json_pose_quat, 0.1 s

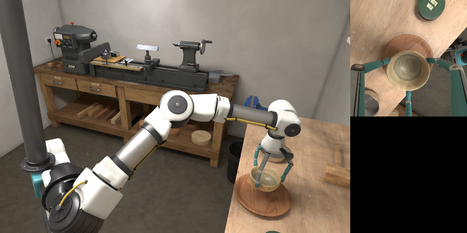R 725 -313 214, 0 0 -100, -66 75 0, 110, tips 0 -63 199, 53 30 199, -52 30 199. Base. Camera 30 -669 903, 50 70 -51, 82 -58 1
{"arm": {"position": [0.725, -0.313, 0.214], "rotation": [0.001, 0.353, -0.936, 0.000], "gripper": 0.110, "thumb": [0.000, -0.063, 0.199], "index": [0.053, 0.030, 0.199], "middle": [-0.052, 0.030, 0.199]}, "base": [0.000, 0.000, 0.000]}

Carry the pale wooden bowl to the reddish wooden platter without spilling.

{"arm": {"position": [0.736, -0.316, 0.188], "rotation": [0.000, 0.353, -0.936, 0.001], "gripper": 0.095, "thumb": [0.000, -0.053, 0.199], "index": [0.041, 0.020, 0.199], "middle": [-0.041, 0.021, 0.199]}}
